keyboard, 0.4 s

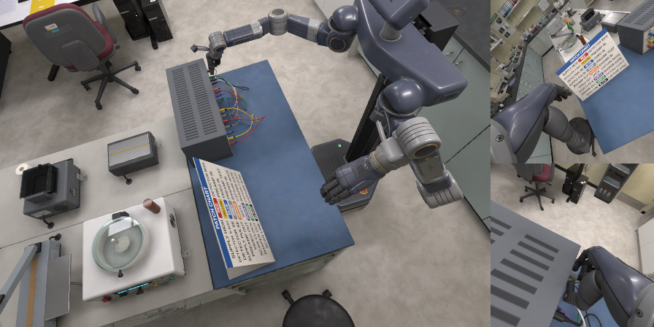R -306 1008 1068, -19 95 -26, -27 21 94, 11, tips 17 29 106, 17 66 108, 7 44 73, -10 40 63, -21 38 57. L 187 733 296, 0 100 0, 97 0 26, 96, tips 15 12 123, 21 -106 124, 4 -106 125, -13 -107 122, -28 -104 102. Base. Camera 1994, -11 88 46, 99 12 0

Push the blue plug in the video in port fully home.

R> d20 r37 s5 x1 ring 0 -1 1 little 0 0 1
